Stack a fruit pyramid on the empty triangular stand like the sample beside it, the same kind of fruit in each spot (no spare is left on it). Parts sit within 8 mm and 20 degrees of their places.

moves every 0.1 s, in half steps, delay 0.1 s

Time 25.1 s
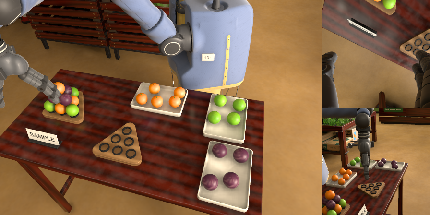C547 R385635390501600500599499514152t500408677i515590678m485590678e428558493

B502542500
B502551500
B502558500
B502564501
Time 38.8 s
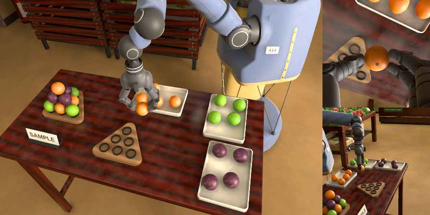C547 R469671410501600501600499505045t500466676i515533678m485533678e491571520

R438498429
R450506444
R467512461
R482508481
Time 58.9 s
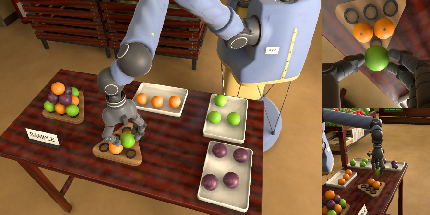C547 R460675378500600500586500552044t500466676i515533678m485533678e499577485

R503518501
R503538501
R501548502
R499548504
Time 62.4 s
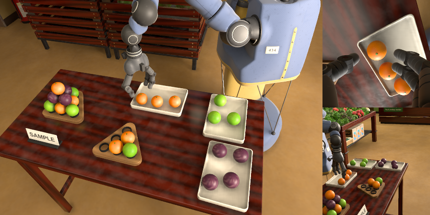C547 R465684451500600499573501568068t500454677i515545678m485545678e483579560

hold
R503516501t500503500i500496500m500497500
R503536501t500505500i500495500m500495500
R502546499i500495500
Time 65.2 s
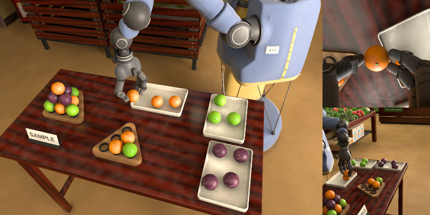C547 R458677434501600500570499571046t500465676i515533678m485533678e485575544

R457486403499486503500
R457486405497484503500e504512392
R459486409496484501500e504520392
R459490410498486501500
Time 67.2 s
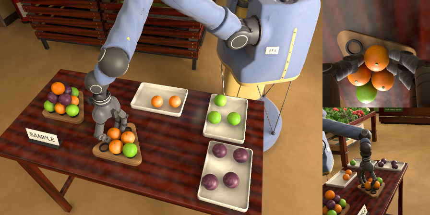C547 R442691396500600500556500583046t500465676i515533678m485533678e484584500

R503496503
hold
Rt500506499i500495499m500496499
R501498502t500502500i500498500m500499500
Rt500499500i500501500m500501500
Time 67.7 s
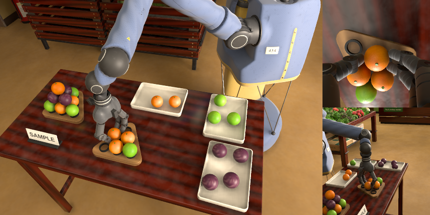C547 R442691396500600500556500583046t500465676i515533678m485533678e484584500

Rt500498500i500502500m500502500
R503490503t500497500i500503500m500504500
R508474504t500496500i500504500m500505500
R515458505t500491500i500510500m500510500
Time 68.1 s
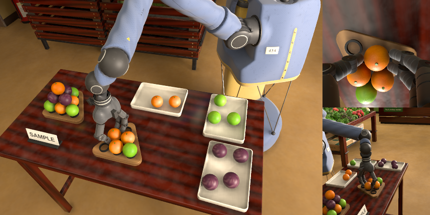C547 R442691396500600500556500583050t500462677i515535678m485535678e484584500

R539448509
R567448516
R588462521500498500500
R600480524
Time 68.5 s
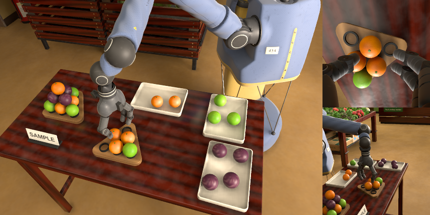C547 R450682398500600500556501583067t500454677i515544678m485544678e488579504

R604494524501498497500
R607496525501496497500
R607498525
R607498525499496498500
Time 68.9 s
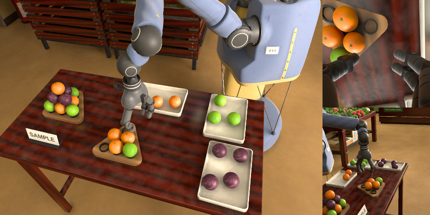C547 R471680403499600500554501584069t500454677i515545678m485544678e488575513

R607498525499494498500
R607498525501494497500
R607498525501494497500
R607498525
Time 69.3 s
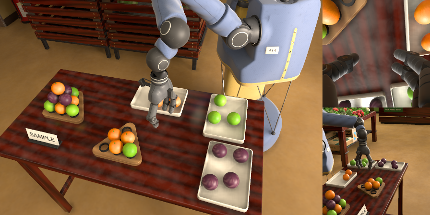C547 R493680408499600499551501586069t500454677i515545678m485545678e488574519

R607498525501496497500
R607496525501494497500
R607498525501494497500
R607498525
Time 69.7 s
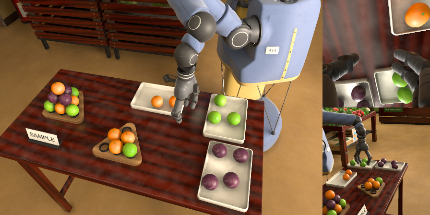C547 R515680413499600500548501588069t500454677i515545678m485545678e489573520

R604500524501496497500
R597504523
R577510519499498496500
R556514514499498496500
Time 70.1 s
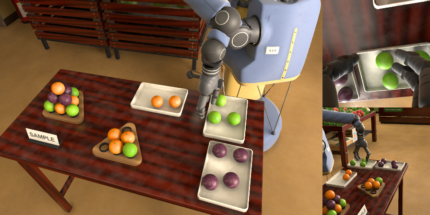C547 R536681418498600500546501589069t500454677i515545678m485545678e492570518

R528510507
hold
R503498501
hold
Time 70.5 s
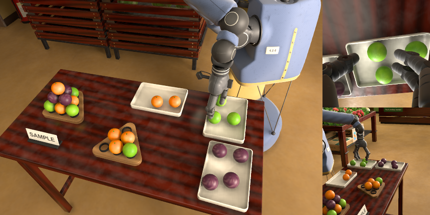C547 R543684420499600500545501589069t500454677i515545678m485545678e492571516

R503500501t500504500i500496500m500496500
R504516501t500505500i500495500m500495500
R507536502t500505500i500495500m500495500
R507546502t500505500i500495500m500495500
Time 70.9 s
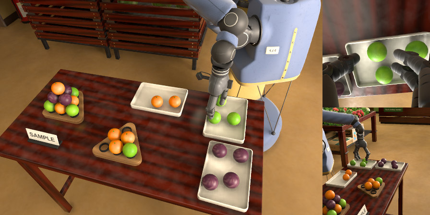C547 R544685420500600500545500589064t500456677i515543678m485542678e491572515

R504544501t500505500i500495500m500495500
R503536501t500505500i500494500m500495500
R503526501t500506500i500494500m500495500
R503512503t500506500i500494500m500494500
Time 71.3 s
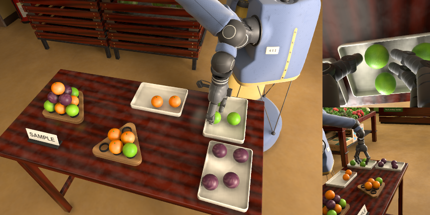C547 R544695419500600500545500589053t500462677i515537678m485537678e489576510

R501502504t500501500i500499500m500494500
Rt500503499i500498499m500498499
Rt500506498i500496499m500497499
Rt500510497i500493498m500496498
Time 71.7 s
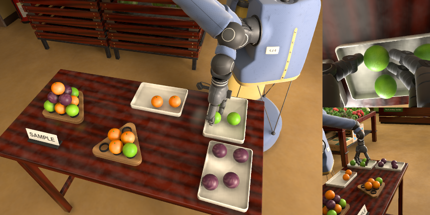C547 R544697420500600500545500589048t500463677i515534678m485533679e488576510

Rt500509498m500494499
hold
R503494501
R501488502
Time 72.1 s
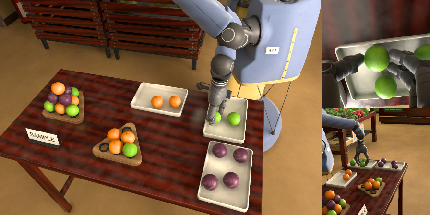C547 R544697420500600500545500589046t500465676i515534678m485534678e488577510

R501470502
R498448501
R484424497
R465412491500498500500
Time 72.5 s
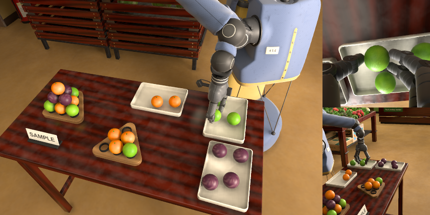C547 R544691419500600500545500589046t500465676i515534678m485533678e489575512

R439422484501494502500
R415444475501490502500
R398468471501484502500
R391486469501480502500
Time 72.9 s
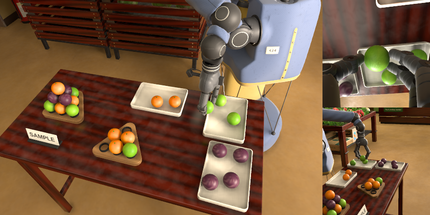C547 R532676416500600500542500591046t500465676i515534678m485533678e492570519

R389494470501476502500
R392494471499472503500
R392494471499470503500
R389494470499468504500
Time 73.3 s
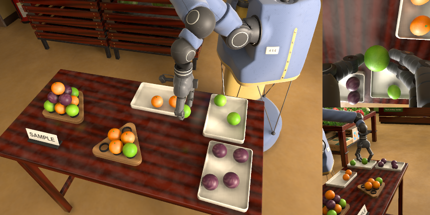C547 R509674409502600500525499597046t500465676i515534678m485533678e493569519

R389496470498466505500e497508467
R391496469498464505500e483522466
R389496470499464503500e491518458
R389496470499464503500
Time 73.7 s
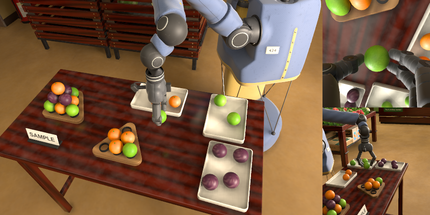C547 R485673402501600500501500600046t500465676i515534678m485533678e493571514

R392494471499466504500
R392494471499468504500
R391494469499470503500
R389496470499472503500
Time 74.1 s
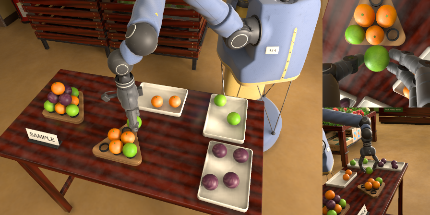C547 R462673395501600500476500597046t500465676i515534678m485533678e496571503

R392498471499478504500
R399500472499482504500
R420506478499486503500
R442512487499492503500
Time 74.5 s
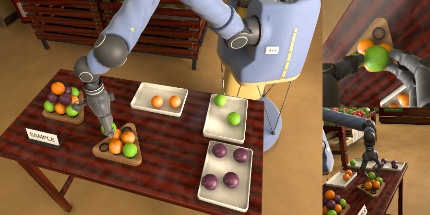C547 R439673388501600500460500592046t500465676i515534678m485533678e500574488

R471510496499496503500
hold
R503496501
hold
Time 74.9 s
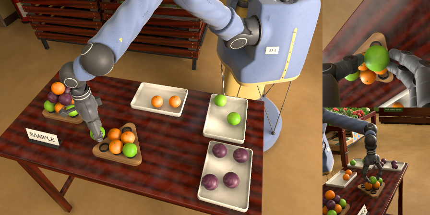C547 R431675386501600500456500590046t500465676i515534678m485533678e499578482

R501500502
R502518499
R504538499
R504550501
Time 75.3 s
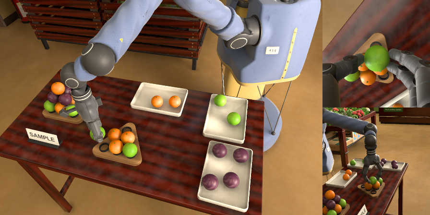C547 R431677386500600500456500590046t500465676i515534678m485533678e498578482

R503550503e466534499
R505540502
R506534504
R505522502
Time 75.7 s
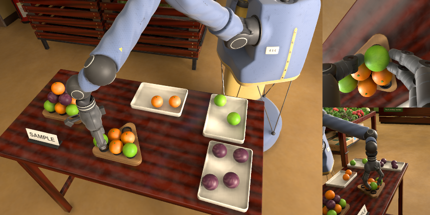C547 R432688386500600500456500590046t500465676i515534678m485533678e493583484

R503514503
hold
hold
hold
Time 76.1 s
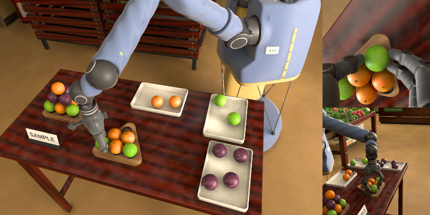C547 R432692386500600500456500590046t500465676i515534678m485533678e491584485

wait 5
Rt500504499i500497499m500497499
R503498503t500499500i500499500m500499500
Rt500498500i500502500m500502500
R503490503t500497500i500503500m500503500
R505470502t500497500i500504500m500504500
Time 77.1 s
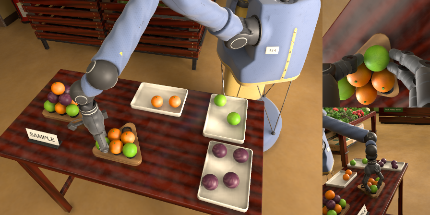C547 R432692386500600500456500590049t500463677i515535678m485535678e491584485

R512450504t500493500i500508500m500508500
R536436511t500492500i500508500m500509500
R563432516
R590448521
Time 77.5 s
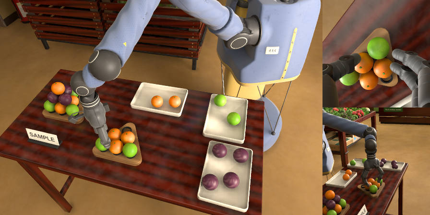C547 R437682387500600500456500590064t500456676i515543678m485543678e494579487

R605474526e490486550
R610494529t500499500i500501500e468506554
R612500528e472506546
R616500527501498497500
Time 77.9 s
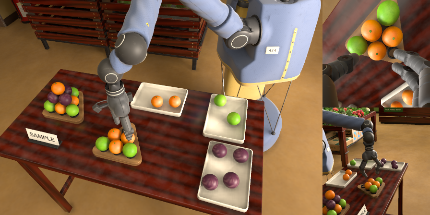C547 R459677392499600499456500590068t500454676i515544678m485545678e494574499

R618500526
R616502527
R614502527
R615500529501498497500
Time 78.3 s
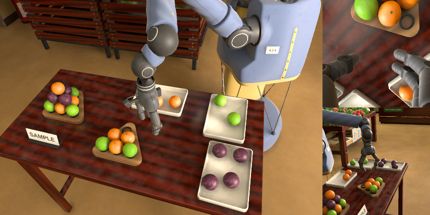C547 R483678398499600500455500589068t500454676i515545678m485545678e493572508

R615500529
R614500527
R616502527
R616502527501498496500
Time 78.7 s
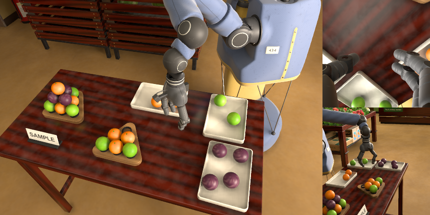C547 R506679404498600500455499589069t500454676i515545678m485545678e493570513

R614502527
R615500529
R616502528e487520481
R616502528e477532470
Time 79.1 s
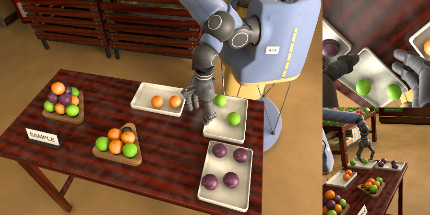C547 R530679409499600500454500589069t500454676i515545678m485545678e494569513

R614504527501498497500e489520468
R611502526
R609504525
R588512521
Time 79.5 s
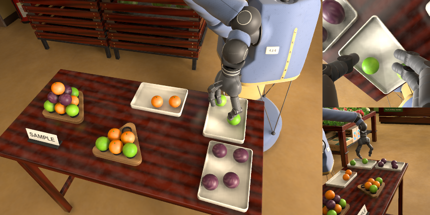C547 R553681415498600500453499588069t500454676i515545678m485545678e495570508

R563518516501500496500e489522468
R532512508e479528476
hold
hold
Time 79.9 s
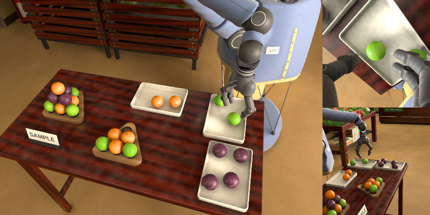C547 R564684417499600500453500588069t500454676i515545678m485545678e496571502

hold
R503498501
hold
R502500499
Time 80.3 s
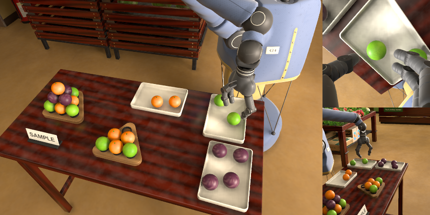C547 R564684417500600500453500588069t500454676i515545678m485545678e495572502

hold
hold
hold
R503518503t500505500i500495500m500495500
R503538503
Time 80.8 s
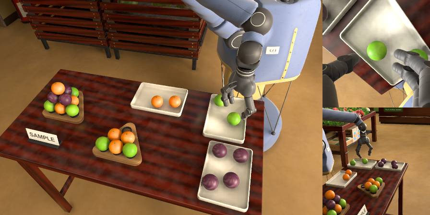C547 R564684417500600500453500588069t500454676i515545678m485545678e495572502

R503548501t500505500i500495500m500495500
R501546502t500505500i500495500m500495500
R501538504t500505500i500495500m500495500
R501526504t500505500i500495500m500495500
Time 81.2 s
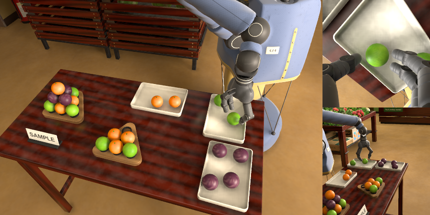C547 R564693417500600500453500588058t500459677i515540678m485540678e494575497

R503510501t500505500i500495500m500495500
R503502501t500505500i500495500m500494500
Rt500501500i500499500m500499500
Rt500503499i500497499m500497499
